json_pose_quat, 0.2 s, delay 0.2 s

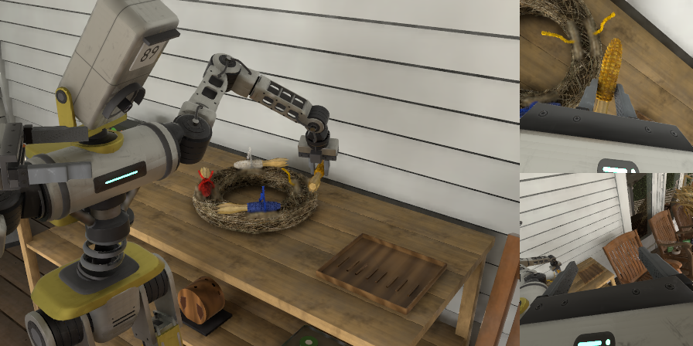R 337 -192 581, 48 87 -7, 87 -48 -4, 110. L 62 710 168, -18 36 -92, 89 45 0, 31. Base. Camera 986 -526 864, -63 66 -42, 73 69 0
{"right": {"position": [0.337, -0.192, 0.581], "rotation": [0.359, -0.637, -0.359, -0.580], "gripper": 0.110}, "left": {"position": [0.062, 0.710, 0.168], "rotation": [0.173, -0.515, -0.833, -0.107], "gripper": 0.031}, "base": [0.000, 0.000, 0.000]}

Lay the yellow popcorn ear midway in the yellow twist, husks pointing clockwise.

{"left": {"position": [0.009, 0.737, 0.163], "rotation": [0.186, -0.381, -0.902, -0.078], "gripper": 0.020}}
